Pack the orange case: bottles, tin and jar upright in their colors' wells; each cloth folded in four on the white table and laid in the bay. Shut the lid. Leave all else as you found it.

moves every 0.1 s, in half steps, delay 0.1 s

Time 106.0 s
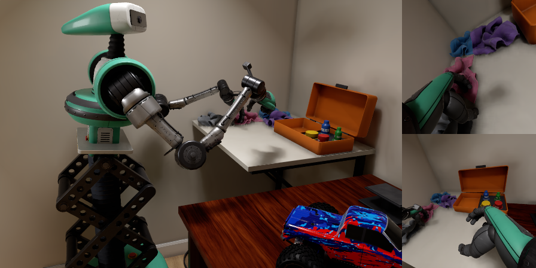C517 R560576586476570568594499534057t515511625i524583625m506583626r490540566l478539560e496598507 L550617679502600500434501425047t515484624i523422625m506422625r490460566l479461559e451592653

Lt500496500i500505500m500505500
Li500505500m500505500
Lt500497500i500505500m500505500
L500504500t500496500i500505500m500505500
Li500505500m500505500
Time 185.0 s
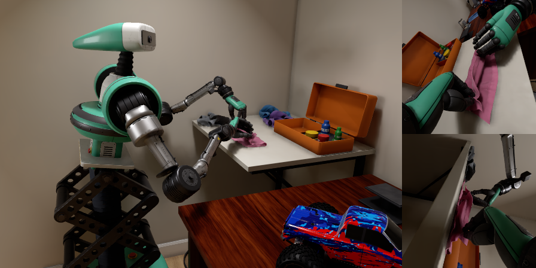C517 R554609605588533536473473592000t515542625i523551626m505546625r488546622l472549610e490615488 L545610641504600501419503558000t514458625i522447627m504453624r487453622l473451609e453604662

R495500496502500499500 L494508499
R495500496501500497500 L493508497
R496500498 L493510497
R496500498501500497500 L492510498
R494500499 L493508500
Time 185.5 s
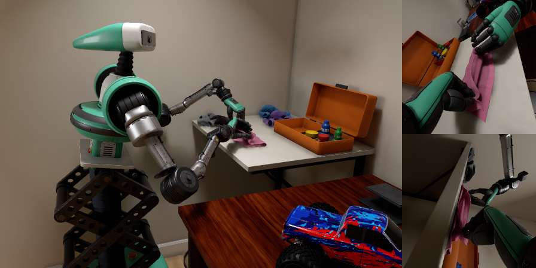C517 R553609604588531536472473592000t515542625i523551626m505546625r488546622l472549610e488615487 L544613640505600501419503558000t514458625i522447627m504453624r487453622l473451609e452605662

R494500499 L494508499
R494500499502500499500 L494508499
hold
hold
R499500498499502498500
